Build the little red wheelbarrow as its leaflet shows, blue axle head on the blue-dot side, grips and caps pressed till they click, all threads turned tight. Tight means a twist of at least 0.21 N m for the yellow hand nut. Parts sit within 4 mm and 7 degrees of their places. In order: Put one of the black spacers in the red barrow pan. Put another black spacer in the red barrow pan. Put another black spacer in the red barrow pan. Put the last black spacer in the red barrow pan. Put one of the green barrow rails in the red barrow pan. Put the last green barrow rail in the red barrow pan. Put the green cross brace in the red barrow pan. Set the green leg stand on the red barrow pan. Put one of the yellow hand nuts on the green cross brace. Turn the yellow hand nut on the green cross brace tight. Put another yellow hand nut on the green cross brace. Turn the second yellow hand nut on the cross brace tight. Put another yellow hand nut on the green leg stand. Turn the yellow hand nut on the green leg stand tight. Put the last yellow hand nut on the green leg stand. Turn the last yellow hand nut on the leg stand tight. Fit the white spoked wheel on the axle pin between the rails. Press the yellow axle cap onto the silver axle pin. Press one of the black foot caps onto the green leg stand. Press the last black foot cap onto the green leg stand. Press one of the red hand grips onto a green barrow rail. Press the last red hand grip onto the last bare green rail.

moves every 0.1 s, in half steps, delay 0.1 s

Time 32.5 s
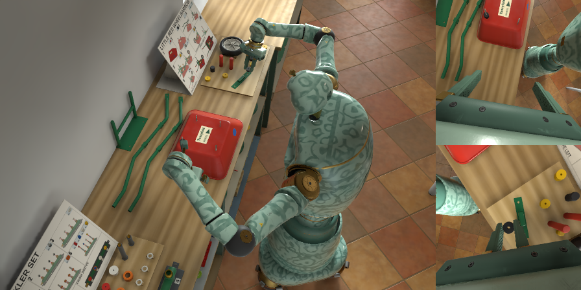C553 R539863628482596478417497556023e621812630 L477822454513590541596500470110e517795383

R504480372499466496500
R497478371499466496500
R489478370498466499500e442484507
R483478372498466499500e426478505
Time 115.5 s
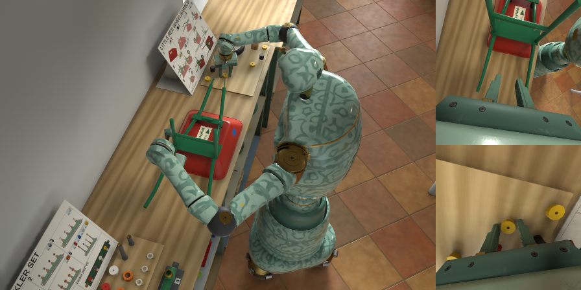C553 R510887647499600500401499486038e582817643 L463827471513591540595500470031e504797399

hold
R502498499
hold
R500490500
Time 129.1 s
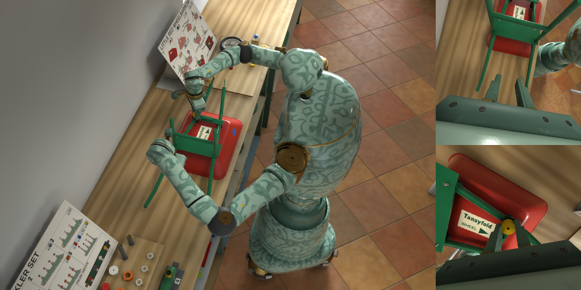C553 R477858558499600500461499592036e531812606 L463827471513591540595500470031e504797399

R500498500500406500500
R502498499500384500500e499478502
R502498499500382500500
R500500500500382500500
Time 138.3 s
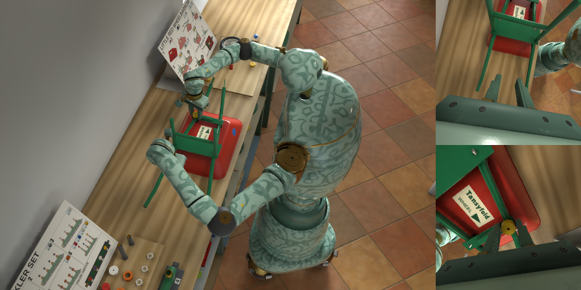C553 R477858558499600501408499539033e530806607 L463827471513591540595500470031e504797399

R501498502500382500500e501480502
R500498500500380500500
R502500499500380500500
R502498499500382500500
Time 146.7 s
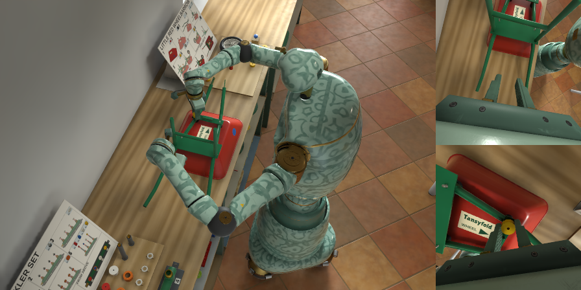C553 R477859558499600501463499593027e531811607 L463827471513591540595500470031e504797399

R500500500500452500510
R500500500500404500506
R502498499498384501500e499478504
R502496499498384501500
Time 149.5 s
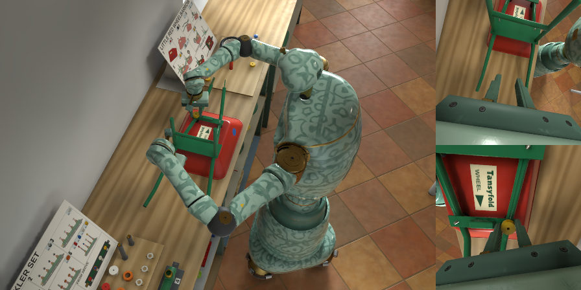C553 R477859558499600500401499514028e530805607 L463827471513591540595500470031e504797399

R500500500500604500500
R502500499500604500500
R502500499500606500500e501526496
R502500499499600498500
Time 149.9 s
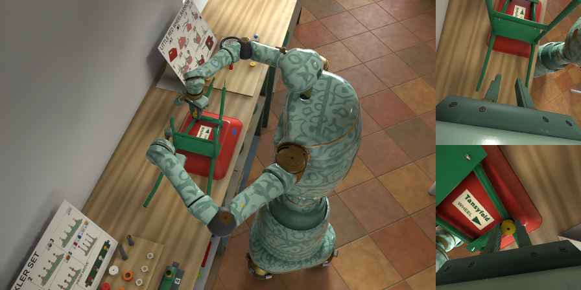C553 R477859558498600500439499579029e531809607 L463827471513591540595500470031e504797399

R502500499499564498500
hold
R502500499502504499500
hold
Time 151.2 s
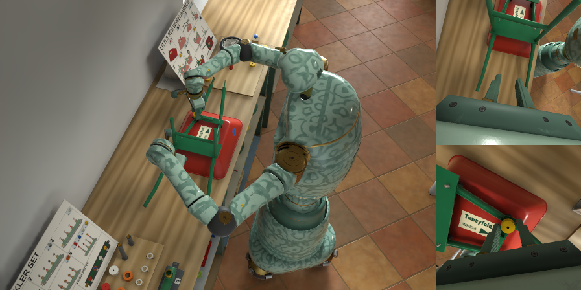C553 R476853559499600500464499593036e531805608 L463827471513591540595500470031e504797399

R484454603500502500500
R479476627499504498500e533482547
R480488631499504498500e531490541
R482494630500504500500
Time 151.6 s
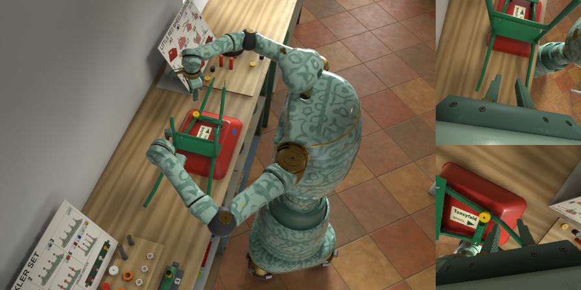C553 R473844581499600500465500594036e537800617 L463827471513591540595500470031e504797399

R485496632502504501500
R493498631502504501500
R503500630500504500500
R513500630500504500500
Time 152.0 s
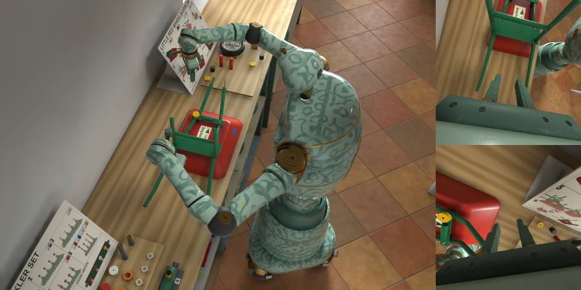C553 R471843610499600500468500595036e543798623 L463827471513591540595500470031e504797399

R524500631502504501500
R536498629502504501500
R545500622502504499500
R554498620502506499500
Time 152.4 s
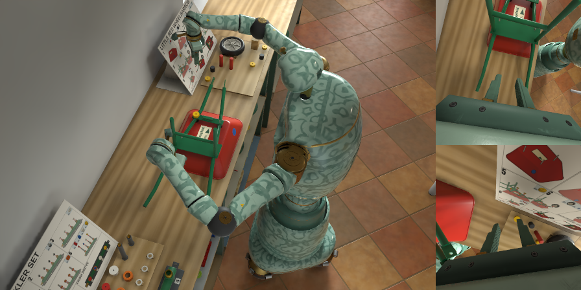C553 R477843637499600500471500596036e550796630 L463827471513591540595500470031e504797399

R563498615
R572500610501504502500
R581500605500506500500
R589498597
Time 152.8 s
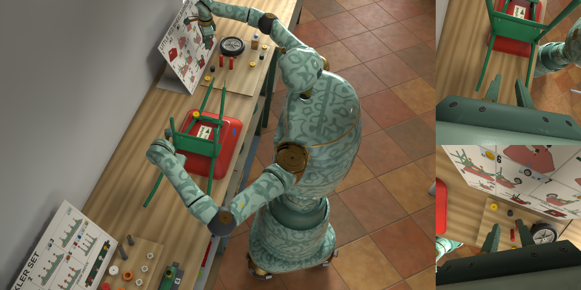C553 R492844662499600500474499597036e561796637 L463827471513591540595500470031e504797399

R596498591502504499500
R604498584502504499500
R609498574500504500500
R614500562500504500500
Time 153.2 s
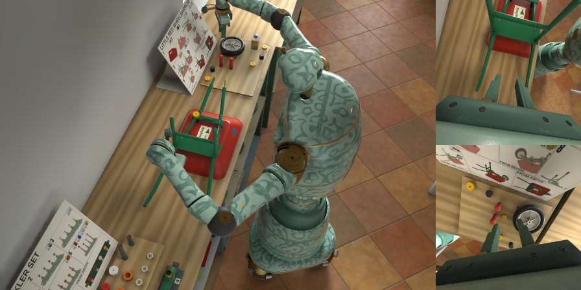C553 R513844681499600501477499597036e577796643 L463827471513591540595500470031e504797399

R620500554500504500500
R622500547500504500500
R624504545500504500500
R623516541499504498500
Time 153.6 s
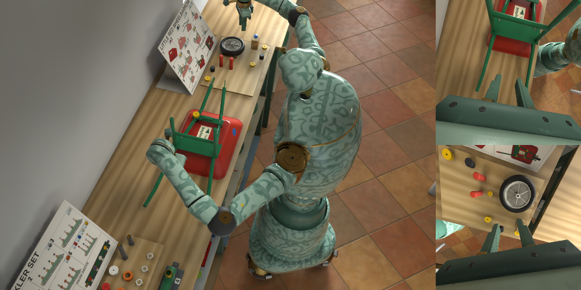C553 R539844692499600501480499598036e598798646 L463827471513591540595500470031e504797399

R618530538499504498500
R597562532499506498500
R567592522500506500500
R534612511500506500500
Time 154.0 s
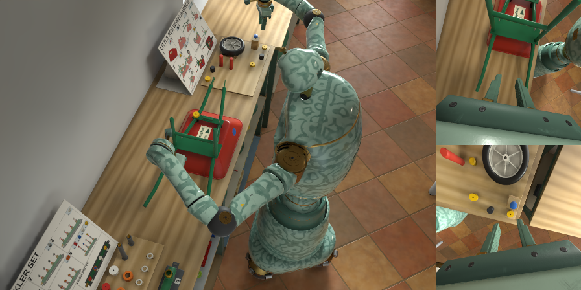C553 R562854700499600500483500599036e610802645 L463827471513591540595500470031e504797399

R511618503
R500604500
R499578498
R499542498502502501500
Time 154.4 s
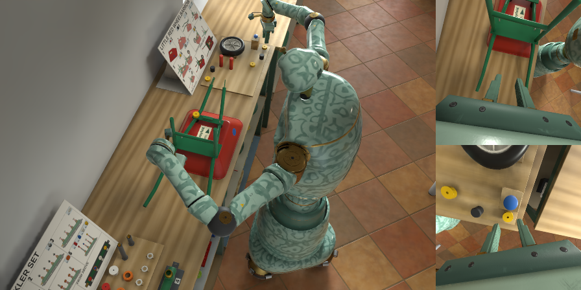C553 R564877701500600500485500599036e608805646 L463827471513591540595500470031e504797399

hold
hold
hold
hold
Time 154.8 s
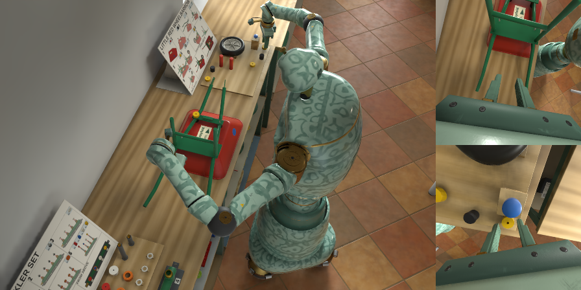C553 R564881701499600501486499599036e608806646 L463827471513591540595500470031e504797399

hold
R500512500
R500526500
R500530500
R502522499
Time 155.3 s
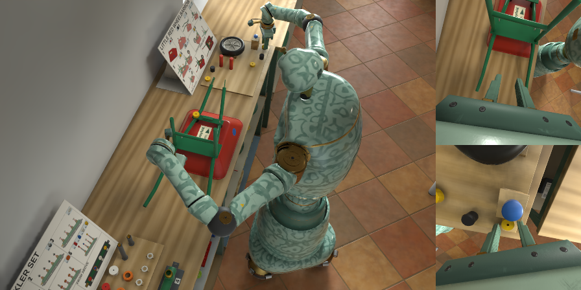C553 R564884701500600501486499599036e606807646 L463827471513591540595500470031e504797399

R502510499
R500502500500500500464
R500500500
hold
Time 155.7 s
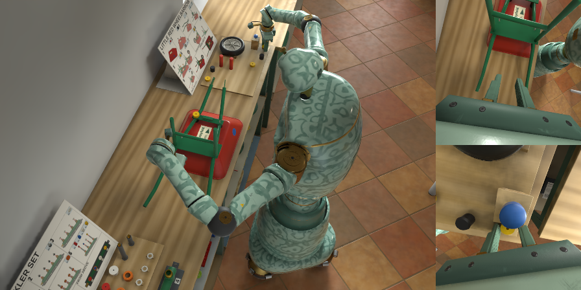C553 R564887701500600501486499599027e606807646 L463827471513591540595500470031e504797399

hold
R500492500
R500458500
R499418498500496500500
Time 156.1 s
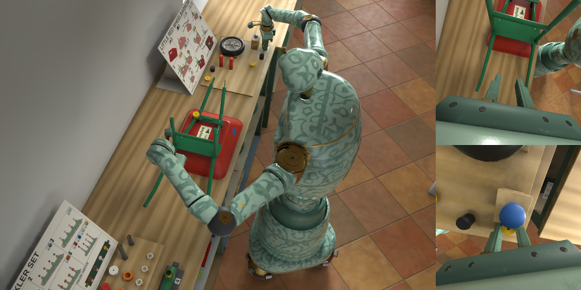C553 R564883701500600501486499599027e607806646 L463827471513591540595500470031e504797399

R501388498500490500500
R502376499500482500500
R500370500498472499500
R495372497498466499500
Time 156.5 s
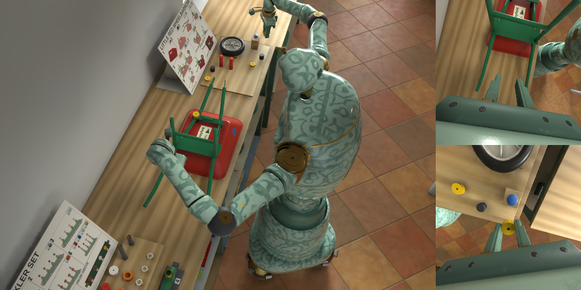C553 R564858701499600501473499596027e612802645 L463827471513591540595500470031e504797399

R478380488499458498500
R455390476499452498500
R426416461499450498500
R402444452499450498500
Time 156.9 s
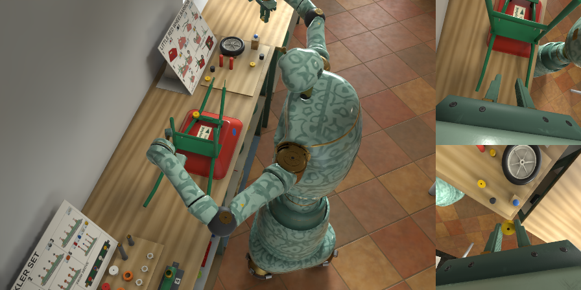C553 R555835696499600501443499582027e606798646 L463827471513591540595500470031e504797399

R390468445499452498500
R389484441500456500500
R389494435501458502500e434484496
R392498432499458502500
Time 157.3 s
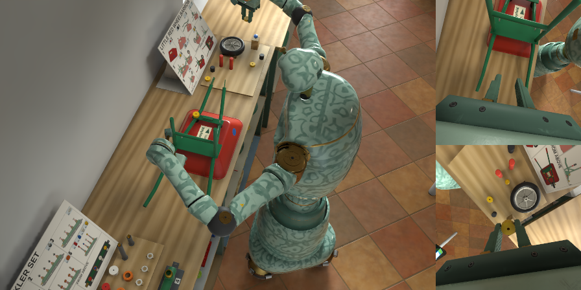C553 R531831684500600501419499559027e591794645 L463827471513591540595500470031e504797399

R397498426498456501500
R403498418500454500500
R411498410501452502500
R419498403499452502500
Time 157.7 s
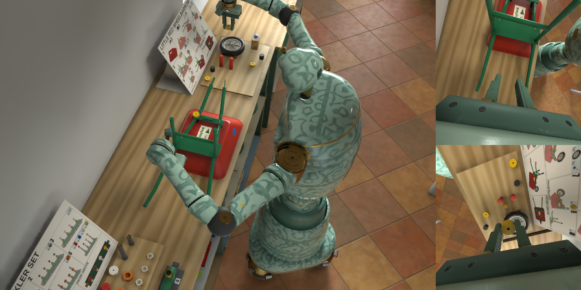C553 R510830666500600501404499528027e577792643 L463827471513591540595500470031e504797399

R428500396498450501500
R434500390498450501500
R444498387498450501500
R453498383498448501500
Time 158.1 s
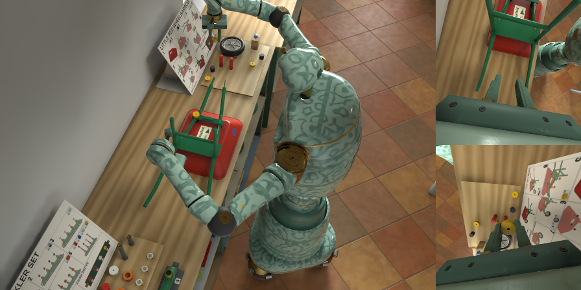C553 R495830643500600501400500491027e566791638 L463827471513591540595500470031e504797399

R464498379501448502500
R471498375501448502500
R483498373498450501500
R492500375498452499500e462502476
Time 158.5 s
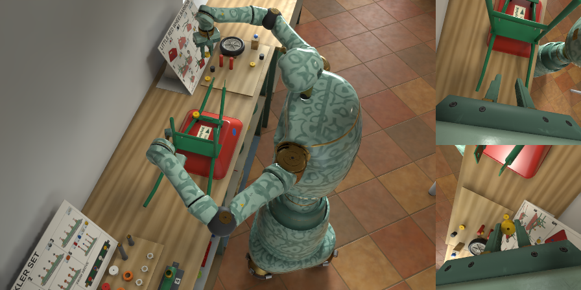C553 R488830616499600501411499454027e557790634 L463827471513591540595500470031e504797399

R504500374498454499500e462508476
R515498373498454501500
R524498376498456501500
R533498378500460500500
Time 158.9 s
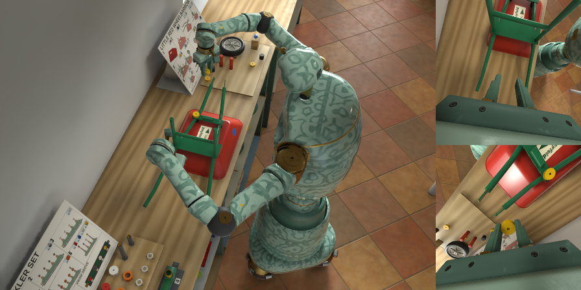C553 R490830589498600501432499427027e550791628 L463827471513591540595500470031e504797400

R539502378499460498500
R542506381498462499500
R543518383498462501500
R540534390498464501500e455526455
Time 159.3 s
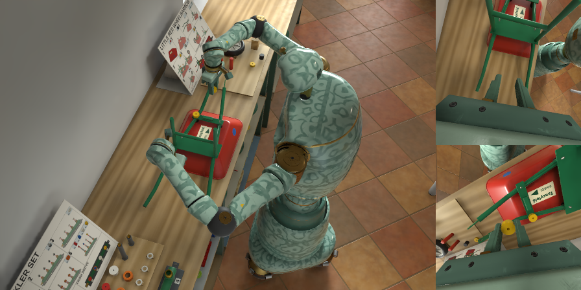C553 R498833563498600501456500410027e541791620 L463827471513591540595500470031e504797400

R530564418498474501500e465548465
R520590448498484501500e476564476
R510590476e488562487
R502570493500498500500
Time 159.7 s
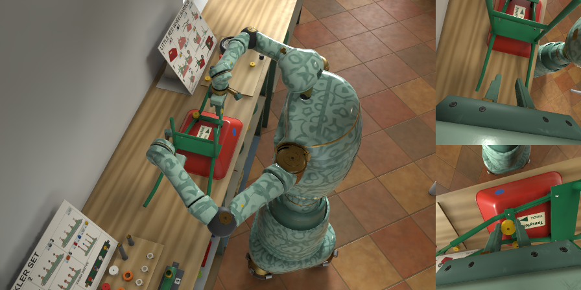C553 R502849550498600500469500405027e535802614 L463827471513591540595500470031e504797400

R502542499
hold
hold
hold
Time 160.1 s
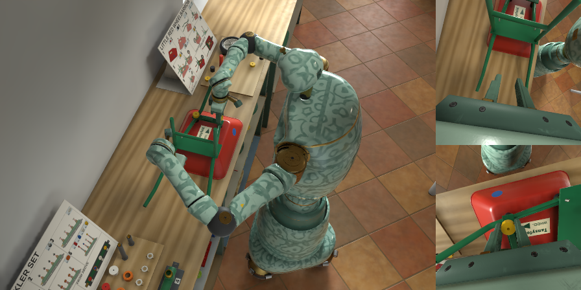C553 R502854550498600500470500405027e535805614 L463827471513591540595500470031e504797399

R500508500
R502518499498502501500
R502520499
R500514500500508500500
R500506500500546500500
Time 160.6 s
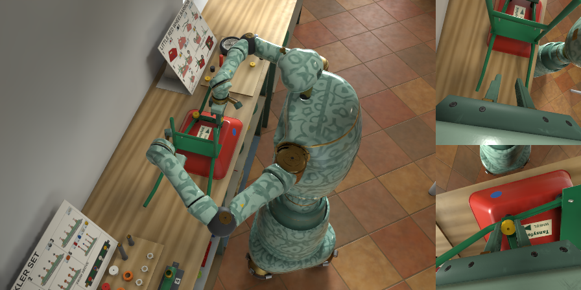C553 R502858550498600500468499405027e535808615 L463827471513591540595500470031e504797399

R502500499500588500500e501530498
R502500499500608500500
R500500500500612500500
R500500500500614500500
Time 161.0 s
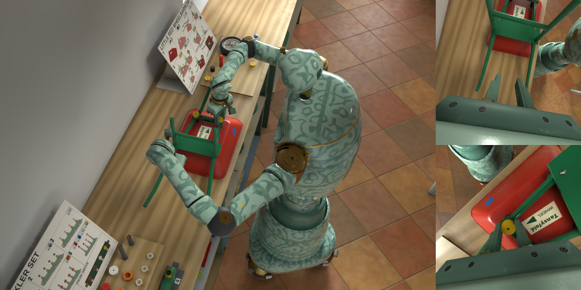C553 R502858550498600500418499442027e536814614 L463827471513591540595500470031e504798399

R502500499498614501500
R502500499498612501500e503516497
R502500499499612498500e500500500
R502500499500612500500e500498500
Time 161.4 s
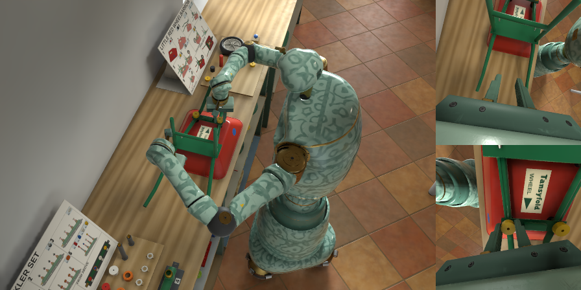C553 R502858550498600500403498523027e536817613 L463827471513591540595500470031e504797399

R502500499500604500500e500500500
R502500499500564500500
R502500499500526500500
hold
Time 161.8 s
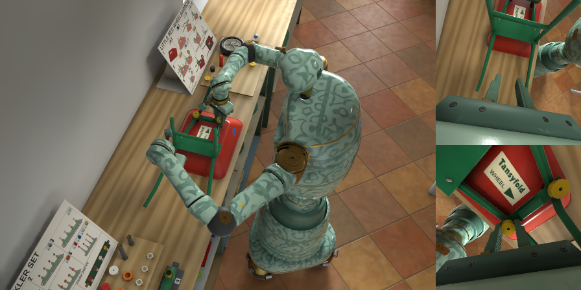C553 R502858550498600500433499574027e536817613 L463827471513591540595500470031e504797399

hold
R502500499500450500510
R502498499500400500506
R501496502500382500500
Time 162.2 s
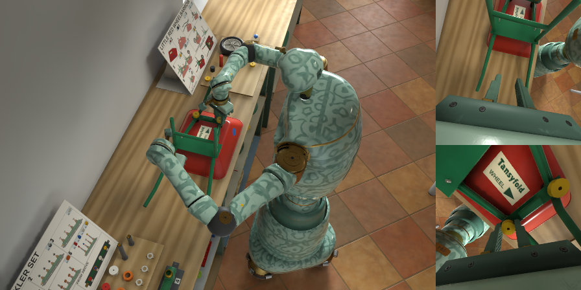C553 R502858550498600500417498556037e536814614 L463827471513591540595500470031e504797399

R501498502500382500500e500466506
R500498500500382500500
R500498500500380500500
R500498500500380500500e501472504
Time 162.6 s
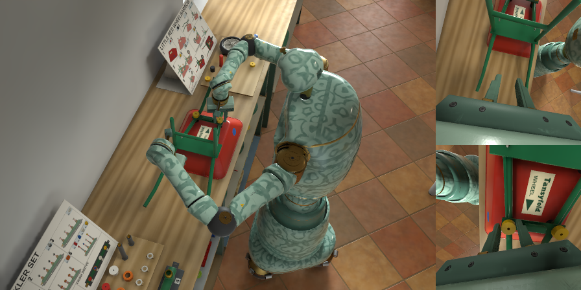C553 R502858550498600500404498471033e535806615 L463827471513591540595500470031e504797399

R502498499499384498500
R502500499499382498500
R500500500500382500500
R500498500500382500500
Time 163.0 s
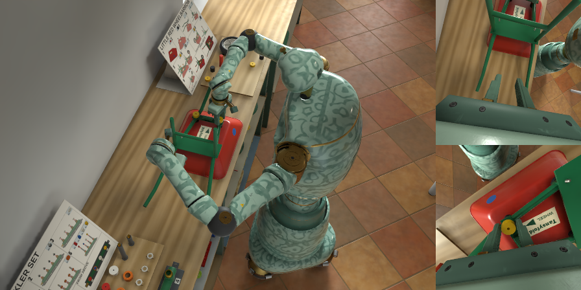C553 R502858550499600500461499408033e535799615 L463827471513591540595500470031e504797399

R502498499500390500500e500478500
R502498499498430501500
R500498500500482500467
R500498500500546500500
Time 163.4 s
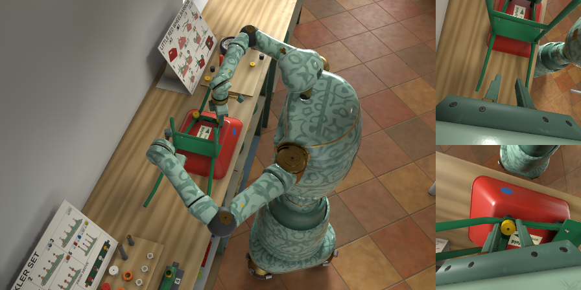C553 R502858550499600499523500403033e535796614 L463827471513591540595500470031e504798399

R502500499500594500500
R502500499500614500500
R502500499500620500500e501534502
R502500499500620500500
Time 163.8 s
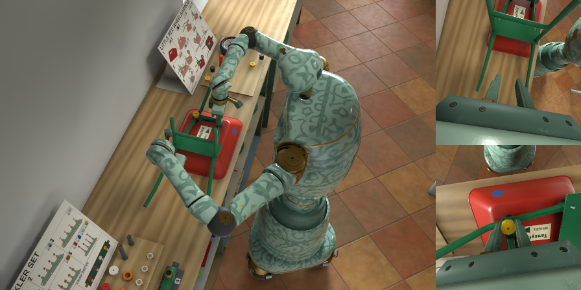C553 R502858550498600500458499409027e535801615 L463827471513591540595500470031e504797399

R502500499500618500500
R502500499500620500500
R502500499500618500500e501538498
R502500499500620500500
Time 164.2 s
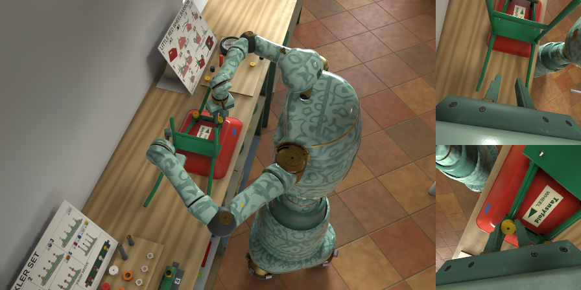C553 R502858550498600500403498476027e535808615 L463827471513591540595500470031e504797399

R502500499498618501500
R502500499498618501500
R502500499499608498500e502536493
R502500499500568500500
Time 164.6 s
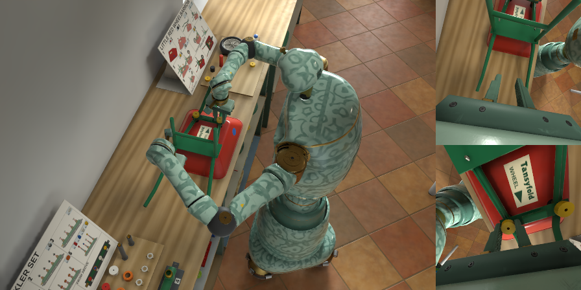C553 R502858550498600500419498559027e536815614 L463827471513591540595500470031e504797399

R502500499500518500510
R502500499500456500506
R502500499500406500500
R500498500500386500500
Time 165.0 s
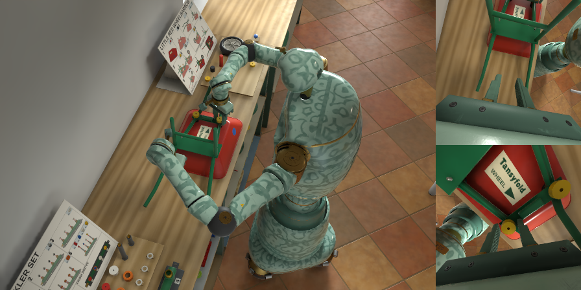C553 R502858550498600500417498556033e536813614 L463827471513591540595500470031e504797399

R500498500500382500500e500472506
R500498500498382501500
R502498499498382501500
R500498500500382500500
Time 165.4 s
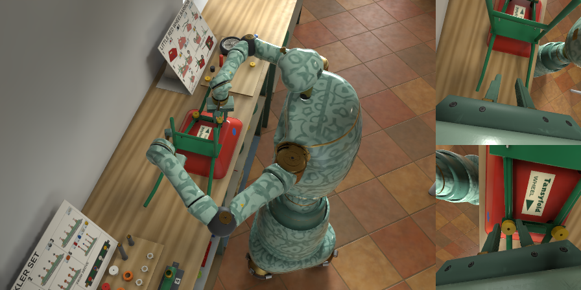C553 R502858550498600500404498472033e536806615 L463827471513591540595500470031e504797399

R500498500500382500500
R500498500500382500500e500474500
R502498499500380500500
R502500499500382500500
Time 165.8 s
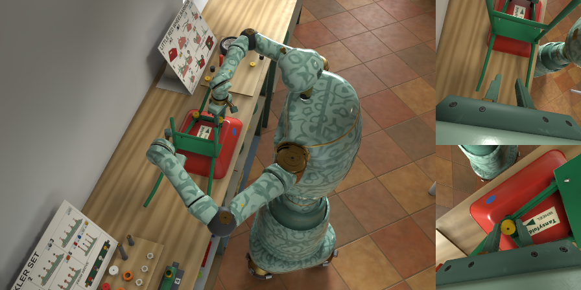C553 R502858550498600500461499408033e535800615 L463827471513591540595500470031e504797399

R502500499500390500500
R500498500500430500500
R500498500500482500467
R500500500500546500500
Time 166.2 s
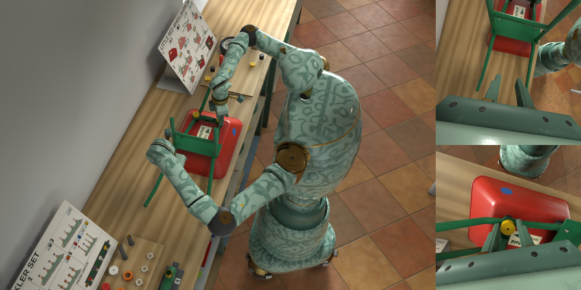C553 R502858550499600500523500403033e535796614 L463827471513591540595500470031e504797399

R502500499500594500500e498528501
R502500499500614500500
R502500499500620500500
R502500499500620500500
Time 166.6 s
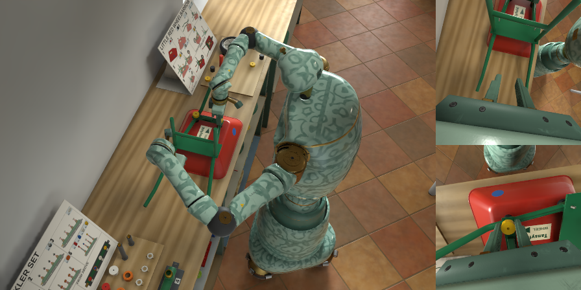C553 R502858550498600500458499409028e535801615 L463827471513591540595500470031e504797399

R502500499500618500500e499536498
R502500499500618500500
R502500499500620500500
R502500499500620500500
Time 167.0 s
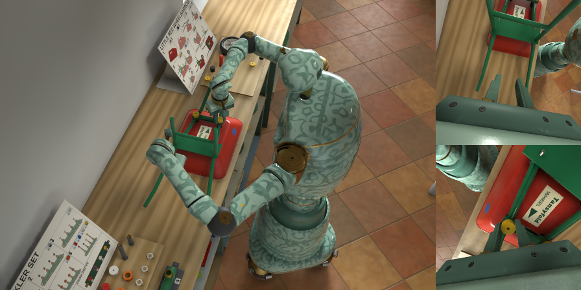C553 R502858550498600500403498476028e535808615 L463827471513591540595500470031e504797399

R502500499500618500500e503538495
R502500499500618500500
R501500498498610501500
R501500498498570501500
